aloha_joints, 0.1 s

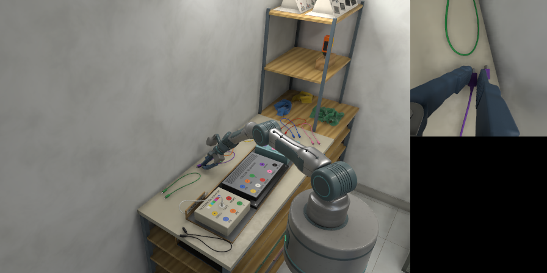R joints 45 86 45 55 36 50, 694 -488 36, 61 7 -79, 56 -75 37, 15. Torso joints 337. Base. Camera 196 1082 1325, 25 -80 -55, -96 -29 -2
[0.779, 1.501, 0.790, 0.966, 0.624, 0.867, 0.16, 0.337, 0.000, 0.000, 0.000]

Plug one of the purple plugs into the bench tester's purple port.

[0.785, 1.490, 0.812, 0.973, 0.644, 0.825, 0.00, 0.337, 0.000, 0.000, 0.000]
